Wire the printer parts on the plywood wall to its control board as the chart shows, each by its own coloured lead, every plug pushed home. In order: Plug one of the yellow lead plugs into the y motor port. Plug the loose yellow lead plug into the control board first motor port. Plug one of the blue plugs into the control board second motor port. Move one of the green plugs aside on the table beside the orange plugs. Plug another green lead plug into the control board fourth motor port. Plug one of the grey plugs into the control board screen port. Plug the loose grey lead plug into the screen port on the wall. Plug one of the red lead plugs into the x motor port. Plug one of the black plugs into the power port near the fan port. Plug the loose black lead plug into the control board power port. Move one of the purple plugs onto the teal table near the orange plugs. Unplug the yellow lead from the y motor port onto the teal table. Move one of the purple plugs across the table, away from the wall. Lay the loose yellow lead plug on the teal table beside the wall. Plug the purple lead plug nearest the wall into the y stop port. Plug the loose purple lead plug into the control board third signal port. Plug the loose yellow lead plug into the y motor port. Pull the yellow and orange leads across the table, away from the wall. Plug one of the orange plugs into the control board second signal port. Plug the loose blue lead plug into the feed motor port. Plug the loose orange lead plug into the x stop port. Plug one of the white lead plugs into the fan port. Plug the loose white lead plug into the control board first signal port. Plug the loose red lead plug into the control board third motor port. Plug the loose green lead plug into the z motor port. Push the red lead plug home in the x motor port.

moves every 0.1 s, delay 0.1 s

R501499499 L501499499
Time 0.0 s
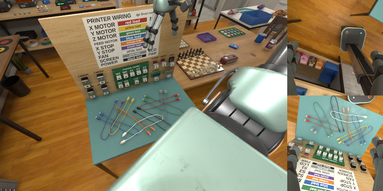C551 R517557364500600500427500432126t500425646i512574647m488574647e580492315 L395578224500600500573500568126t500575645i512426647m488426647e408504147

hold
L499500501501500501500
L495501504503500502500
L492501508504499503500
L489501511506499504500
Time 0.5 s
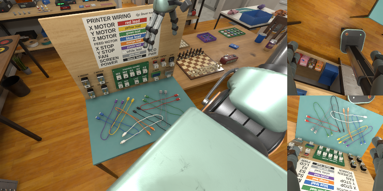C551 R517557364500600500427500432126t500425646i512574647m488574647e579492315 L394578225498600503573499568126t500575645i512426647m488426647e407504147

L486501515507500506500
L483500519509500507500
L480499521510500508500
L478498525513500509500
L477496527514501510500
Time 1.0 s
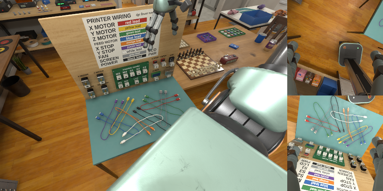C551 R517557364500600500427500432126t500425646i512574647m488574647e579492315 L384578236487598517573498568126t500575645i512426647m488426647e407502149

L476494530515502510500
L476492532516503511500
L476489534517505511500
L479486535517506511500
L481483535518508511500
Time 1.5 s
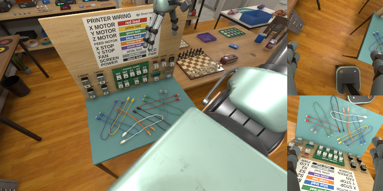C551 R517557364500600500427500432126t500425646i512574647m488574647e580492315 L371575253472585544578493563126t500575645i512426647m488426647e404501153

L485479536518510512500
L490476536519512511500
L495475535518513511500
L500473534518515510500
L507474530516517509500
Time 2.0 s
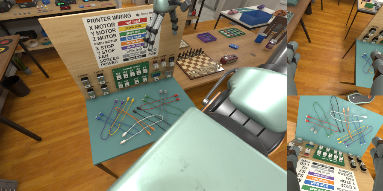C551 R517557364500600500427500432126t500425646i512574647m488574647e580492315 L365563273470561573590493543126t500575645i512426647m488426647e403498159

L512474528515519508500
L518475524514520508500
L522477519512521507500
L526481515511522505500
L530485511509522504500
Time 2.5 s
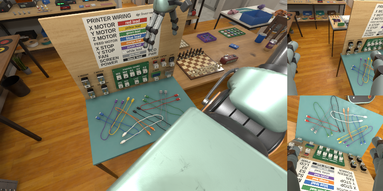C551 R517557364500600500427500432126t500425646i512574647m488574647e580492315 L374550287493538592600499508126t500575645i512426647m488426647e404493165

L532488507507523503500
L533491503506523502500
L534494499504523502500
L532496495503521501500
L530498492502520500500
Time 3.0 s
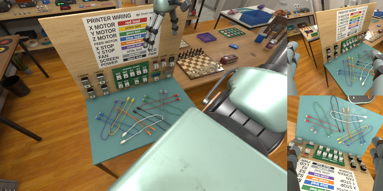C551 R517557364500600500427500432126t500425646i512574647m488574647e580492315 L392545290530529591595505468126t500575645i512426647m488426647e404490172

L527500489500519499500
L524501488499518499500
L522501487499517499500
L519501487499515499500
L516501488498512499500
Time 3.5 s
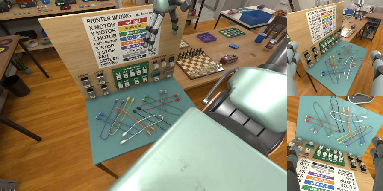C551 R517557364500600500427500432126t500425646i512574647m488574647e580492315 L405546284558528577579503439126t500575645i512426647m488426647e404488178

L514501489498510499500
L511500490499508499500
L508500492499506499500
L504500494499504499500
hold
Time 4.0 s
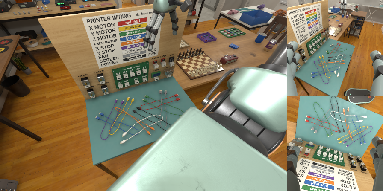C551 R517557364500600500427500432126t500425646i512574647m488574647e580492315 L411547279569529566569500428126t500575645i512426647m488426647e404487181

L501499498
hold
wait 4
L501499498
L501499497
hold
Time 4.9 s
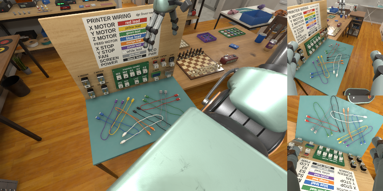C551 R517557364500600500427500432126t500425646i512574647m488574647e580492315 L412547279570529565568500427126t500575645i512426647m488426647e404487181

hold
hold
hold
L500498500
L500497501500499499500
L500496502499497497500
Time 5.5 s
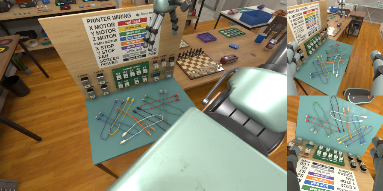C551 R517557364500600500427500432126t500425646i512574647m488574647e580492315 L412546279570529565568500427126t500575645i512426647m488426647e404488181

L499494504498495494500
L498491505498493492500
L497490507497491491500
L496489508496490489500
L495487510496489487500
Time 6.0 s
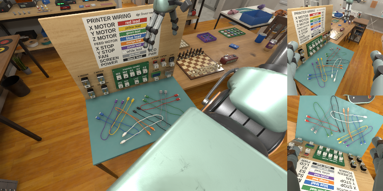C551 R517557364500600500427500432126t500425646i512574647m488574647e580492315 L410543282566524571575489435126t500575645i512426647m488426647e405487180

L493486510496487485500
L491485511495486482500
L489484511494485479500
L488484511494484477500
L486483510494483475500
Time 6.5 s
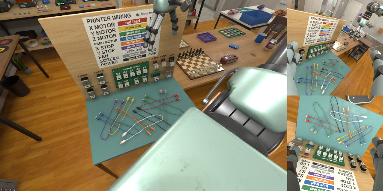C551 R517557364500600500427500432126t500425646i512574647m488574647e580492315 L406536289553514584580460455126t500575645i512426647m488426647e406486179

L484483509494483472500
L482485508494483469500
L481487506494483468500
L479488504495482466500
L478490502495482462500
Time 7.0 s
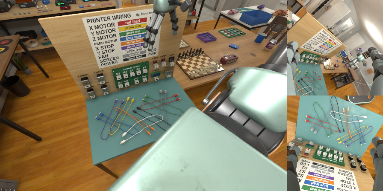C551 R517557364500600500427500432126t500425646i512574647m488574647e580492315 L396528294529503596557419485126t500575645i512426647m488426647e408485177

L477494500495482460500
L477497498496482458500
L478501496497482456500
L479505494497483456500
L480509491497482453500
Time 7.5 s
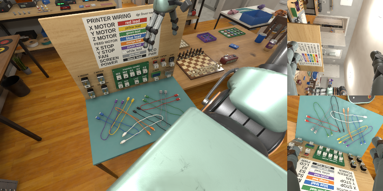C551 R517557364500600500427500432126t500425646i512574647m488574647e580492315 L383525295498501600489401501126t500575645i512426647m488426647e411485173

L481514489498481453500
L483519487498480452500
L486524485497480452500
L490529483495480451500
L495533481492480452500
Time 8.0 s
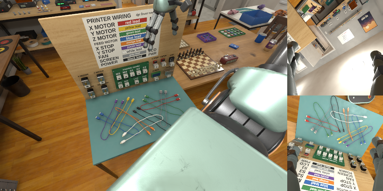C551 R517557364500600500427500432126t500425646i512574647m488574647e580492315 L373535290472520594418444487126t500575645i512426647m488426647e414484170

L501533480490481454500
L507530480490484458500
L512527481490486460500
L516521482490489463500
L519515483490490464500
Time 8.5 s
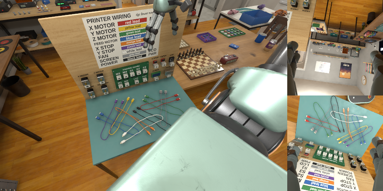C551 R517557364500600500427500432126t500425646i512574647m488574647e579492315 L374552280476557579409515461126t500575645i512426647m488426647e415484168

L522509485491490465500
L525504487491491465500
L527499489492491465500
L528494490492490464500
L529490492492490463500
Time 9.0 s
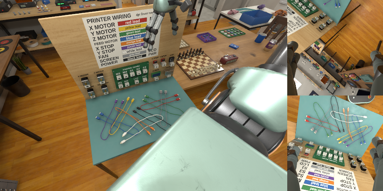C551 R517557364500600500427500432126t500425646i512574647m488574647e580492315 L387557273508575566443558441126t500575645i512426647m488426647e415484169

L530487494492489461500
L529486497491488460500
L526485500491488461500
L522486503490488463500
L518489504490489466500
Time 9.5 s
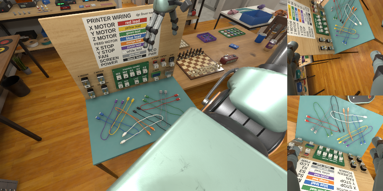C551 R517557364500600500427500432126t500425646i512574647m488574647e580492315 L402551271546566560504566425126t500575645i512426647m488426647e413484172

L515493505490489468500
L512495506490489470500
L509496506491490474500
L506498506491491476500
L505499506492492479500
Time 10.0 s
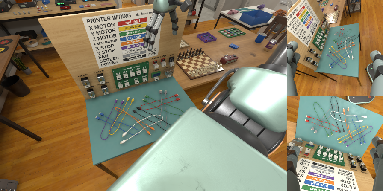C551 R517557364500600500427500432126t500425646i512574647m488574647e580492315 L410546275565545561550535421126t500575645i512426647m488426647e408485177

L504500506493493482500
L503500505494494485500
L502500503495495487500
L501500502496496490500
L501500501497498494500
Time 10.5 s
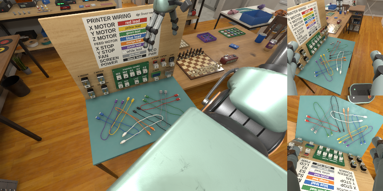C551 R517557364500600500427500432126t500425646i512574647m488574647e580492315 L412546278570532564566506425126t500575645i512426647m488426647e405487181

L501499500499499497500
hold
hold
L500499498500500500500
R500500499
R496504499499498503500
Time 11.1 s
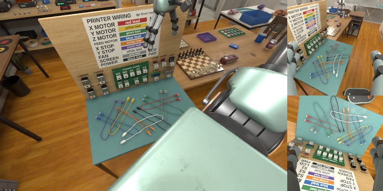C551 R517557364500600500427500432126t500425646i512574647m488574647e580492315 L412546279570529565568500427126t500575645i512426647m488426647e404487182

R490509499498495507500
R483516499497492511500
R476521499496489515500
R469525498496487519500
R465526497496487523500
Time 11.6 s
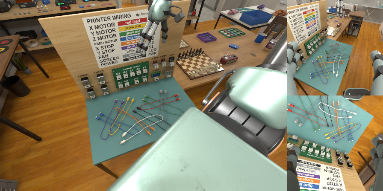C551 R506566364479597492441481422126t500425646i512574647m488574647e582500321 L412546279570529565568500427126t500575645i512426647m488426647e404487182

R461526495497487527500
R458525494498488530500
R458521495500490531500
R459517497501494531500
R463513498502498530500
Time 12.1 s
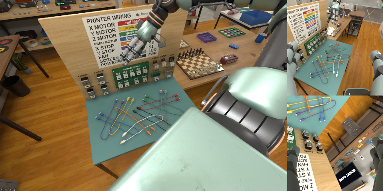C551 R483578362436574482474456414126t500425646i512574647m488574647e588520332 L412546279570529565568500427126t500575645i512426647m488426647e404487181

R467510501503501530500
R473508504504504528500
R479507507504507524500
R485507508504509520500
R490507508504510516500e504535500
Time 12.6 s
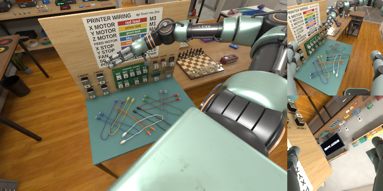C551 R469582365408539492488453412126t500425646i512574647m488574647e593544335 L412546279570529565568500427126t500575645i512426647m488426647e404487181

R494506508503509512500e504528497
R497505507502508509500e503522497
R499503504502506506500
R500501501
hold
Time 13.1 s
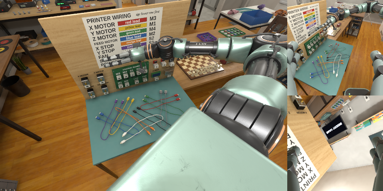C551 R467585369403526504484455412126t500425646i512574647m488574647e594554334 L412546279570529565568500427126t500575645i512426647m488426647e404487181

hold
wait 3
R501499499500501501500
R501501502501503503500
R501504504501506504500
R502508508502509505500
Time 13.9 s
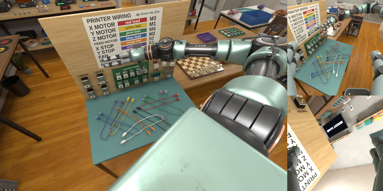C551 R466585370403524506483455412126t500425646i512574647m488574647e595557334 L412546279570529565568500427126t500575645i512426647m488426647e404487181

R505513511502513506500
R508520514502517505500
R513528514502520503500e504532486
R518537514501522499500e504537481
R524544512499523494500
